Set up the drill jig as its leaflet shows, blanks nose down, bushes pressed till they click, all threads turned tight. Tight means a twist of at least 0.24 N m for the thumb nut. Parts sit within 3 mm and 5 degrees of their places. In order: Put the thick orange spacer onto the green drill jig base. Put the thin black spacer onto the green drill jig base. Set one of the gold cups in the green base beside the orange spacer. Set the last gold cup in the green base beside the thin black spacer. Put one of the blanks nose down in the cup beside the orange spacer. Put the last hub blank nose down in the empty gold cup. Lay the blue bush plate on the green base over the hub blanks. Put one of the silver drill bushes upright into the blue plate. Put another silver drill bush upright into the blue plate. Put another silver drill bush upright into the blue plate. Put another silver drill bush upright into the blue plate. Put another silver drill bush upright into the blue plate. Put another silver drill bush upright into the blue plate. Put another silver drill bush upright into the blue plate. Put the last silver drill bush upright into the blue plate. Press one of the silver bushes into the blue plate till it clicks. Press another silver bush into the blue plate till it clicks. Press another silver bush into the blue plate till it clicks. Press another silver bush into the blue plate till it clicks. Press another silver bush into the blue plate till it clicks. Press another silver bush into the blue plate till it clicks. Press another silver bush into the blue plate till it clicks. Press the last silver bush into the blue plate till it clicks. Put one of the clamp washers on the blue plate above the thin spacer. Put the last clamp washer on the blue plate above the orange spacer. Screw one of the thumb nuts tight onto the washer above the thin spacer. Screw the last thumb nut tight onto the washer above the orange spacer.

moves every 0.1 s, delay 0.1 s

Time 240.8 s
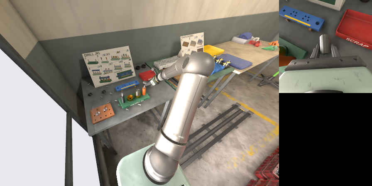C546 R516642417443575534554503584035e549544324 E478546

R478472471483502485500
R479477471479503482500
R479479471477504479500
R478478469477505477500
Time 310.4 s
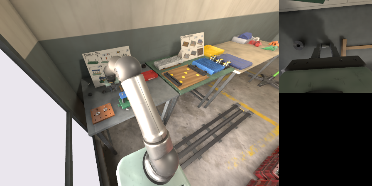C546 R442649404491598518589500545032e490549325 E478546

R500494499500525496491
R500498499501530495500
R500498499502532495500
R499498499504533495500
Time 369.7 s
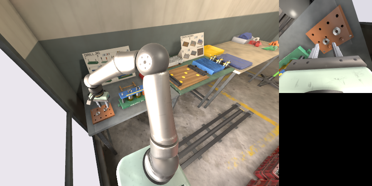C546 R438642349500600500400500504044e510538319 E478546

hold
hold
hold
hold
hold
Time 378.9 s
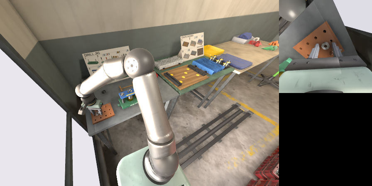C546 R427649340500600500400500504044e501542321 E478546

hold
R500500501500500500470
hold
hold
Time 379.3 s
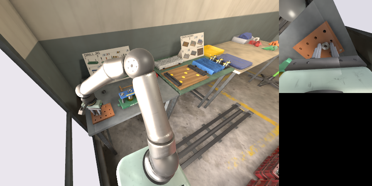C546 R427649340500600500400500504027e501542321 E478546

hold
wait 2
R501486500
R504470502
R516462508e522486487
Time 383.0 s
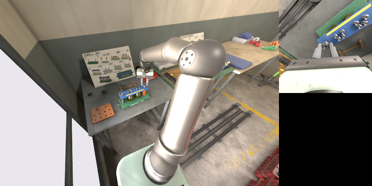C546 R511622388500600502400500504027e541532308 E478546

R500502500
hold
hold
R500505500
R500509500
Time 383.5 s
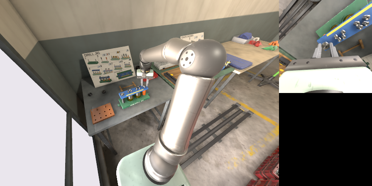C546 R511623388500600501400500504027e541532308 E478546

R499507500
R499504500
hold
hold
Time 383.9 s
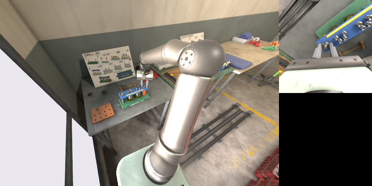C546 R511626387500600501400500504027e541532309 E478546

hold
R500500500500500500511
hold
hold
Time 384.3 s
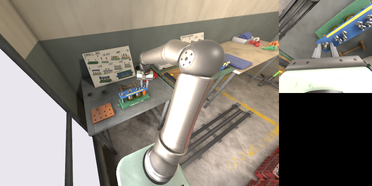C546 R511626387500600501400500504038e541532309 E478546

hold
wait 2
R500486500
R497472501
R482471502
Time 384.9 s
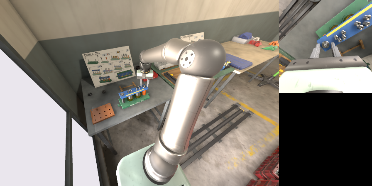C546 R510620388500600502400500504038e540531307 E478546

R466479504
R456494505
R452509505500500500516
R451517505
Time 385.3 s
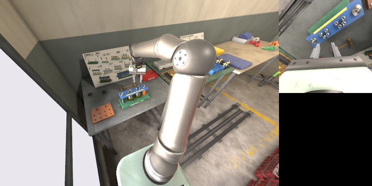C546 R492617389500600501400500504046e535533313 E478546

R451518505
R451518505
R451518505
R452519505500500500500
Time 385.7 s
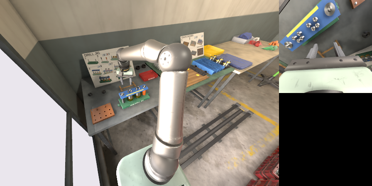C546 R468625392500600501400500504054e527540325 E478546

R452519505
R451518505
R452518505
R451519505
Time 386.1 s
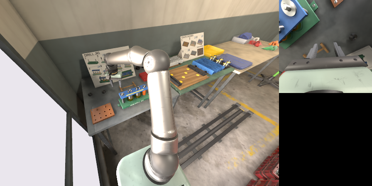C546 R449633394501600501400500504054e514550335 E478546

R452518505
R452518505
R454518505
R464516504
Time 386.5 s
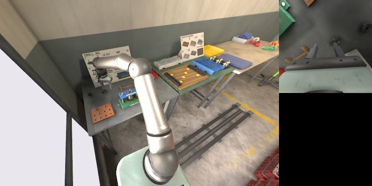C546 R428641396501600500400500504054e498562342 E478546

R476512502
R489507501500500501500
hold
R500500500
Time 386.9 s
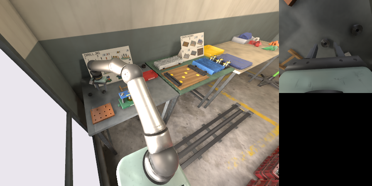C546 R422644396500600500400500504054e493567343 E478546

hold
hold
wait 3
R500507500
R500514500
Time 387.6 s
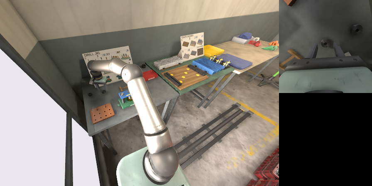C546 R422645396500600501400500504054e493568343 E478546

R500515500499499499500
R500512499
R500507499500500500500
hold
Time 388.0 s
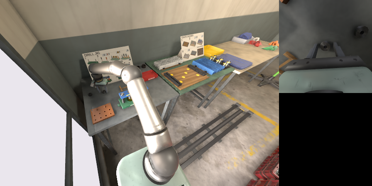C546 R422651396501600500400501503054e492570344 E478546

hold
R500500500500500500466
hold
hold
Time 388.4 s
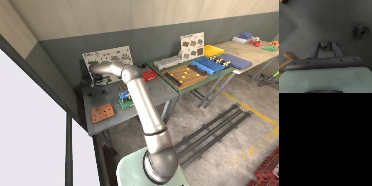C546 R422651396500600500400500504033e492569344 E478546

hold
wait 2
R505489497
R513477492
R524470485
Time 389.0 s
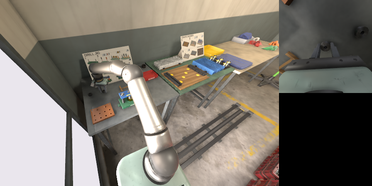C546 R424646394500600500400500504033e495565343 E478546

R534471479
R538471476e537463479
R539472476
R539472476
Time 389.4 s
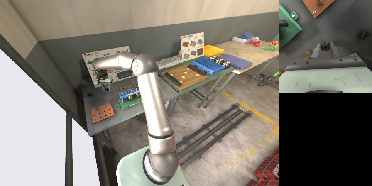C546 R440633385500600501400500504033e510549333 E478546

R538472475
R539472476
R539472476
R539473476
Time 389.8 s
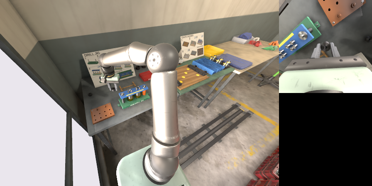C546 R457621374500600501400500504033e522535317 E478546

R537477477
R528492482
R517505489
R508507496
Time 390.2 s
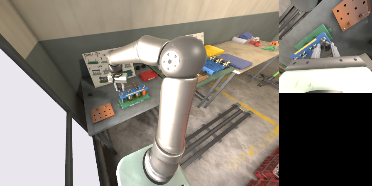C546 R470618366501600500400501504033e526529303 E478546

hold
hold
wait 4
R500503501
R499506501
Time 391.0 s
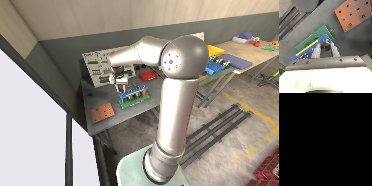C546 R470618366501600500400501503033e527529303 E478546

R499507500
R500506500
R501506500
R500505500
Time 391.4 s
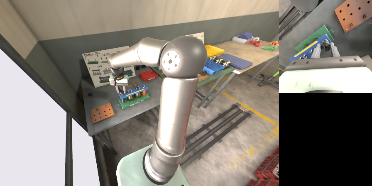C546 R470621366501600500400501503033e527529304 E478546

R500504501
hold
hold
R500501501500514500500
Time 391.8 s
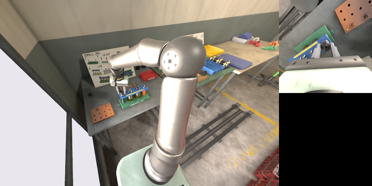C546 R470622366501600500400501504033e527529305 E478546

R499501501500530500500
R500501501501543500500
R500501501501551500500
R500501501500555500500
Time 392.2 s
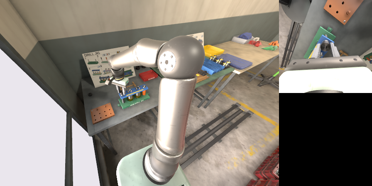C546 R470622366500600500419500559033e524529303 E478546

R500501501500556500500
R500501501501557500500
R500501501501557500500
R500501501500556500500
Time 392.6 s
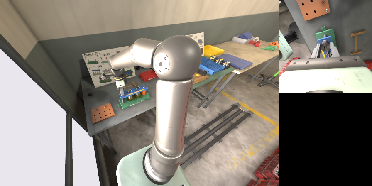C546 R470622366500600500492500600033e521528300 E478546

R500501501500556500500
R500501501501556499500
R500501501500556500500
R500500501500556500500
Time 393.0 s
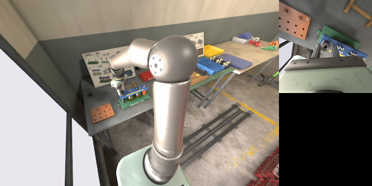C546 R470622366500600500569500572033e518528299 E478546

R500500501501556500500
R500500501501556500500
R500500501500555500500
R500500501500555500500
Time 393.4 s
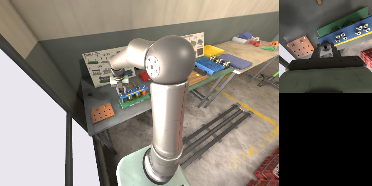C546 R470622366500600500600500496033e517527298 E478546

R500500501500556500500
R500500501500556500500
R500500501500555499500
R500500501500556499500e499500501
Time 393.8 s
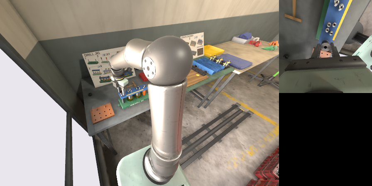C546 R470622366500600500563500423033e515527297 E478546

R500500501500556500500
R500500501500555500500
R499500501500554500500
R499500501500544500500
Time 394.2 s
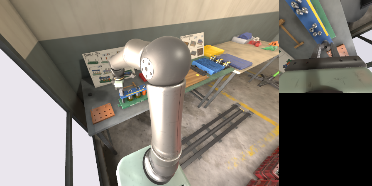C546 R470622366500600500484500401033e514527296 E478546

R500500501500531500500
R500500501501517500500
hold
hold
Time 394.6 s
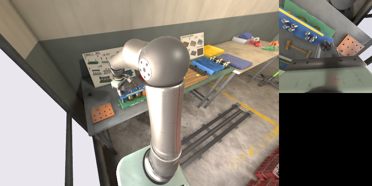C546 R470622366500600500456500410033e514527296 E478546

R499500501500500500510
hold
hold
hold
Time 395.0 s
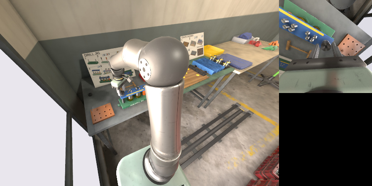C546 R470622366500600500456500410043e513527296 E478546

R500500500500497500500
R500500500500486500500
R500500500500472500500
R500500500500458500500
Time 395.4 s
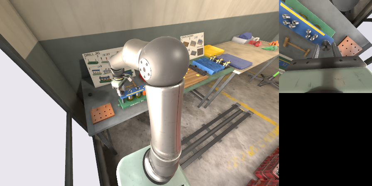C546 R470622366500600500477500403043e514527296 E478546

R501500500500450500500
R500500500500446500500
R500500500500445500500
R500500500500445500500
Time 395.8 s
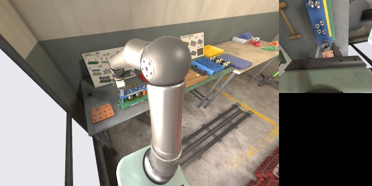C546 R470622366500600500554500416043e515527297 E478546

R500500500500445500500
R500500500500445500500
R500500500499445500500
R500500500499446500500
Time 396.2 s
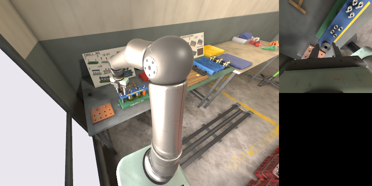C546 R470622366500600500599500484043e516527298 E478546

R500500500500445500500e507501504
R500500500500445500500
R501500500500445500500
R500500500500445500500
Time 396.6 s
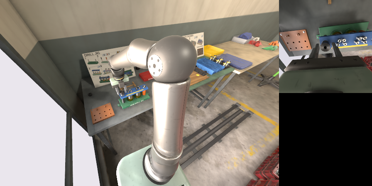C546 R470622366500600500578500563043e519528299 E478546

R500500500500446500500
R500500500500445500500
R500500500500445500500
R500500500500446500500
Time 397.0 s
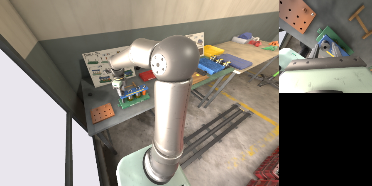C546 R470622366500600500506500600043e520528300 E478546

R500500500500445500500
R500500500500445500500
R500500500500445500500
R500500500500445500500e509502507
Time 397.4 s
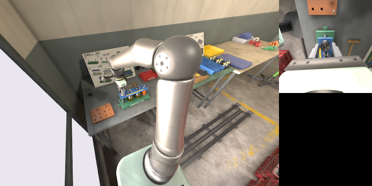C546 R470622366500600500430500571043e523528302 E478546

R500500500500445500500
R500501501500446500500
R500500500500447500500
R500500500500457500500
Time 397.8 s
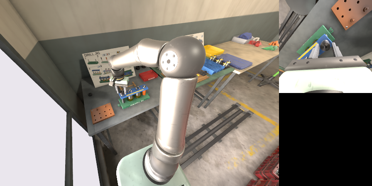C546 R470622366500600500400500496043e527529305 E478546

R500500500500469500476
R499500499500483500500
R500500500
hold
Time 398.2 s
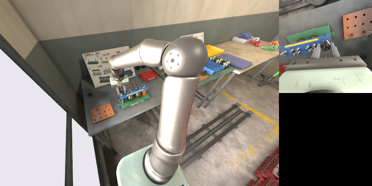C546 R470622366500600500406500467033e528530306 E478546

R500500500500503500500
R500500500500514500500
R500500500500528500500
R500500500500541500500
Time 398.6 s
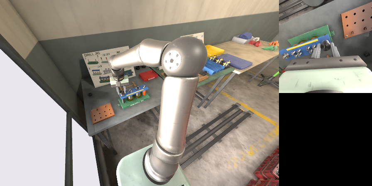C546 R470622366500600500401500488033e527530305 E478546

R500500500500551500500
R499500500500554500500
R499500500500555500500
R499500500500555500500
